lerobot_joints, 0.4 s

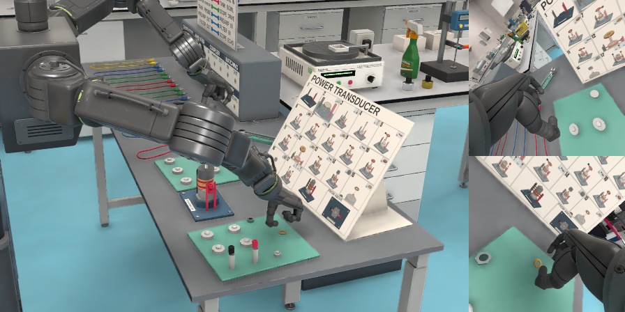R joints 87 50 -122 101 36 -40 79, 550 -231 29, 0 -1 -100, 100 9 0, 17, tips 14 19 91, 14 60 92, 5 37 63, -9 34 55, -17 33 50. L joints 117 39 -130 117 60 -67 108, 523 178 183, 0 0 -100, -93 -36 0, 32, tips 12 -9 91, 13 -70 91, 6 -37 62, -8 -34 55, -18 -33 50. Torso joints 785. Base. Camera 9 -1325 753, 32 85 -41, 94 -35 2
{"right_j1.pos": 87.5, "right_j2.pos": 49.9, "right_j3.pos": -122.1, "right_j4.pos": 100.6, "right_j5.pos": 36.1, "right_j6.pos": -40.0, "right_j7.pos": 79.4, "right_grip.pos": 21, "right_thumb_x.pos": 13.5, "right_thumb_y.pos": 18.6, "right_thumb_z.pos": 90.6, "right_index_x.pos": 14.2, "right_index_y.pos": 60.0, "right_index_z.pos": 91.8, "right_middle_x.pos": 5.3, "right_middle_y.pos": 36.6, "right_middle_z.pos": 62.9, "right_ring_x.pos": -8.6, "right_ring_y.pos": 33.9, "right_ring_z.pos": 55.3, "right_little_x.pos": -17.5, "right_little_y.pos": 33.0, "right_little_z.pos": 50.1, "left_j1.pos": 117.5, "left_j2.pos": 38.8, "left_j3.pos": -130.0, "left_j4.pos": 117.4, "left_j5.pos": 59.9, "left_j6.pos": -67.4, "left_j7.pos": 107.9, "left_grip.pos": 39, "left_thumb_x.pos": 12.5, "left_thumb_y.pos": -8.9, "left_thumb_z.pos": 90.9, "left_index_x.pos": 12.7, "left_index_y.pos": -69.7, "left_index_z.pos": 91.5, "left_middle_x.pos": 5.6, "left_middle_y.pos": -36.8, "left_middle_z.pos": 61.8, "left_ring_x.pos": -8.4, "left_ring_y.pos": -34.0, "left_ring_z.pos": 55.4, "left_little_x.pos": -17.7, "left_little_y.pos": -33.3, "left_little_z.pos": 49.7, "t1.pos": 784.8, "forward.pos": 0.0, "left.pos": 0.0, "turn_left.pos": 0.0}

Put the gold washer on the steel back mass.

{"right_j1.pos": 84.4, "right_j2.pos": 48.9, "right_j3.pos": -121.4, "right_j4.pos": 98.3, "right_j5.pos": 33.5, "right_j6.pos": -38.9, "right_j7.pos": 80.9, "right_grip.pos": 22, "right_thumb_x.pos": 13.6, "right_thumb_y.pos": 18.3, "right_thumb_z.pos": 90.7, "right_index_x.pos": 13.3, "right_index_y.pos": 60.5, "right_index_z.pos": 91.4, "right_middle_x.pos": 5.3, "right_middle_y.pos": 37.3, "right_middle_z.pos": 62.4, "right_ring_x.pos": -8.6, "right_ring_y.pos": 33.9, "right_ring_z.pos": 55.2, "right_little_x.pos": -17.8, "right_little_y.pos": 32.7, "right_little_z.pos": 49.9, "left_j1.pos": 117.5, "left_j2.pos": 38.8, "left_j3.pos": -130.0, "left_j4.pos": 117.4, "left_j5.pos": 59.9, "left_j6.pos": -67.4, "left_j7.pos": 107.9, "left_grip.pos": 40, "left_thumb_x.pos": 12.4, "left_thumb_y.pos": -8.9, "left_thumb_z.pos": 90.9, "left_index_x.pos": 12.6, "left_index_y.pos": -69.8, "left_index_z.pos": 91.5, "left_middle_x.pos": 5.6, "left_middle_y.pos": -36.9, "left_middle_z.pos": 61.9, "left_ring_x.pos": -8.4, "left_ring_y.pos": -34.0, "left_ring_z.pos": 55.1, "left_little_x.pos": -17.9, "left_little_y.pos": -33.3, "left_little_z.pos": 49.5, "t1.pos": 784.8, "forward.pos": 0.0, "left.pos": 0.0, "turn_left.pos": 0.0}
